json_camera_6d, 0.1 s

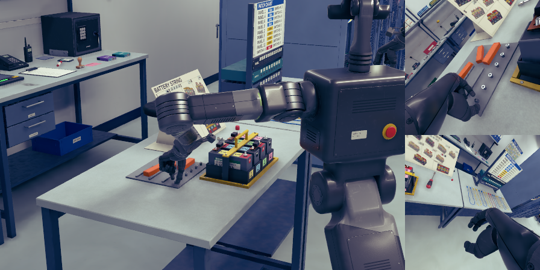R 687 -235 2121, 0 95 32, -47 -28 83, 32, tips 15 24 124, 24 71 126, 6 70 125, -10 40 66, -22 39 60. L -96 153 1980, -4 93 37, 55 33 -77, 9, tips 15 -29 124, 15 -64 125, 7 -43 74, -10 -40 66, -22 -39 60. Base. Camera 792, 0 -95 -31
{"right": {"position": [0.687, -0.235, 2.121], "rotation": [-0.882, 0.147, -0.448, -0.472, -0.285, 0.835], "gripper": 0.032, "thumb": [0.015, 0.024, 0.124], "index": [0.024, 0.071, 0.126], "middle": [0.006, 0.070, 0.125], "ring": [-0.010, 0.040, 0.066], "little": [-0.022, 0.039, 0.060]}, "left": {"position": [-0.096, 0.153, 1.980], "rotation": [0.835, -0.171, 0.523, 0.549, 0.330, -0.768], "gripper": 0.009, "thumb": [0.015, -0.029, 0.124], "index": [0.015, -0.064, 0.125], "middle": [0.007, -0.043, 0.074], "ring": [-0.010, -0.040, 0.066], "little": [-0.022, -0.039, 0.060]}, "base": [0.000, 0.000, 0.000]}

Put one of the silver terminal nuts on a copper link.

{"right": {"position": [0.687, -0.235, 2.121], "rotation": [-0.882, 0.147, -0.448, -0.472, -0.285, 0.834], "gripper": 0.032, "thumb": [0.015, 0.024, 0.125], "index": [0.024, 0.071, 0.126], "middle": [0.006, 0.070, 0.125], "ring": [-0.010, 0.040, 0.066], "little": [-0.021, 0.039, 0.059]}, "left": {"position": [-0.095, 0.155, 1.981], "rotation": [0.834, -0.171, 0.524, 0.549, 0.331, -0.767], "gripper": 0.009, "thumb": [0.015, -0.029, 0.124], "index": [0.015, -0.064, 0.125], "middle": [0.007, -0.043, 0.074], "ring": [-0.010, -0.040, 0.066], "little": [-0.021, -0.039, 0.060]}, "base": [0.000, 0.000, 0.000]}
